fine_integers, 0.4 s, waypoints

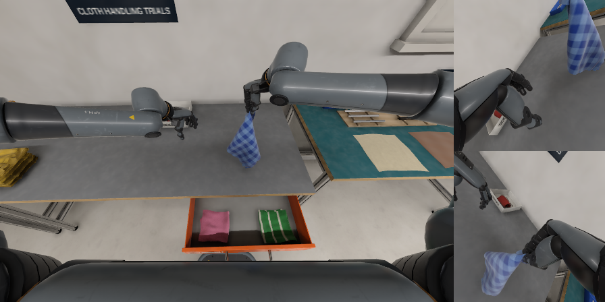R 597 -89 1134, 0 0 -100, 90 43 0, 0, tips 15 37 124, 24 49 125, 6 53 126, -13 47 121. L 585 164 1035, 1 0 -100, -89 47 -1, 60, tips 17 -9 124, 27 -85 125, 6 -85 124, -16 -85 121. Base. Head 0 52. Camera 125 0 1485, 62 0 -79, 0 -100 0
59735,-8937,113433,16774,26528,22,0,1484,3688,12368,2367,4941,12459,560,5333,12551,-1259,4739,12124,58511,16427,103535,-16202,26821,-59,5994,1688,-850,12385,2702,-8477,12465,560,-8512,12444,-1595,-8452,12145,0,0,0,-16,9079

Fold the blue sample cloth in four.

59173,-9432,115009,14084,28071,-19,0,1850,5429,11716,2277,3956,11997,560,4688,12233,-1213,4737,12123,57419,16659,101500,-13273,28377,-50,5938,1630,-880,12320,2678,-8456,12435,560,-8520,12439,-1604,-8472,12146,-3,0,-1,-2,9077
